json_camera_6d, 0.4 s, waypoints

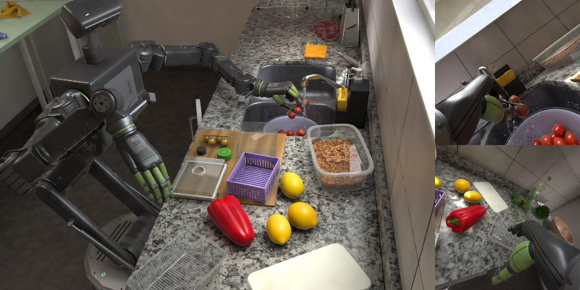R -154 94 1059, 9 81 58, 68 38 -63, 96, tips 15 -12 123, 21 106 124, 4 106 125, -13 107 122, -28 104 102. L 290 -135 1584, 73 68 9, -53 48 70, 5, tips 15 -32 124, 16 -59 125, 7 -44 66, -10 -42 58, -21 -41 52. Base. Camera 859, -8 -81 -58
{"right": {"position": [-0.154, 0.094, 1.059], "rotation": [0.731, -0.447, 0.515, 0.676, 0.377, -0.633], "gripper": 0.096, "thumb": [0.015, -0.012, 0.123], "index": [0.021, 0.106, 0.124], "middle": [0.004, 0.106, 0.125], "ring": [-0.013, 0.107, 0.122], "little": [-0.028, 0.104, 0.102]}, "left": {"position": [0.290, -0.135, 1.584], "rotation": [-0.431, 0.553, -0.713, -0.533, 0.481, 0.696], "gripper": 0.005, "thumb": [0.015, -0.032, 0.124], "index": [0.016, -0.059, 0.125], "middle": [0.007, -0.044, 0.066], "ring": [-0.010, -0.042, 0.058], "little": [-0.021, -0.041, 0.052]}, "base": [0.000, 0.000, 0.000]}

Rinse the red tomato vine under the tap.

{"right": {"position": [-0.154, 0.094, 1.059], "rotation": [0.731, -0.447, 0.515, 0.676, 0.377, -0.633], "gripper": 0.096, "thumb": [0.015, -0.012, 0.123], "index": [0.021, 0.106, 0.124], "middle": [0.004, 0.106, 0.125], "ring": [-0.013, 0.107, 0.122], "little": [-0.028, 0.104, 0.102]}, "left": {"position": [0.290, -0.135, 1.583], "rotation": [-0.431, 0.553, -0.713, -0.533, 0.481, 0.696], "gripper": 0.000, "thumb": [0.016, -0.038, 0.123], "index": [0.017, -0.052, 0.124], "middle": [0.006, -0.044, 0.066], "ring": [-0.010, -0.042, 0.058], "little": [-0.021, -0.041, 0.052]}, "base": [0.000, 0.000, 0.000]}
